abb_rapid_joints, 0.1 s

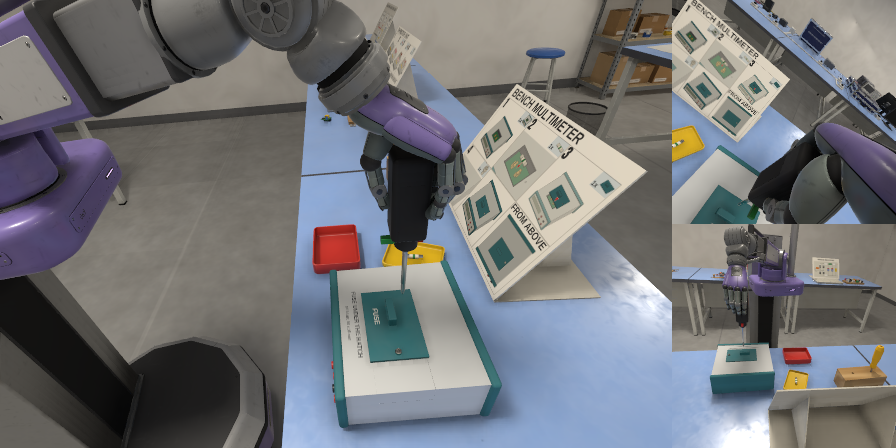R joints 31 102 76 12 -69 -19, 622 -288 302, -2 2 -100, 98 -22 -3, 36, tips 15 22 122, 20 72 123, 4 73 123, -13 68 120, -27 68 108. Torso joints 653. Camera 485 -587 517, 13 78 -61, 97 -22 -7
MoveAbsJ [31.4,101.8,75.6,12.4,-68.6,-19.4], vmax, fine, tool0;
g_MoveTo 35.9;
Set_thumb [14.9,21.6,122.2];
Set_index [20.2,72.2,123.2];
Set_middle [3.8,72.7,122.7];
Set_ring [-12.8,67.9,119.5];
Set_little [-27.5,67.7,107.5];
Set_torso [652.7];

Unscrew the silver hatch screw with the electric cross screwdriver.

MoveAbsJ [35.8,99.9,78.3,15.0,-67.9,-24.7], vmax, fine, tool0;
g_MoveTo 20.9;
Set_thumb [17.1,60.6,105.2];
Set_index [20.4,47.3,116.4];
Set_middle [4.3,61.0,119.0];
Set_ring [-12.5,63.5,118.3];
Set_little [-27.5,67.6,107.5];
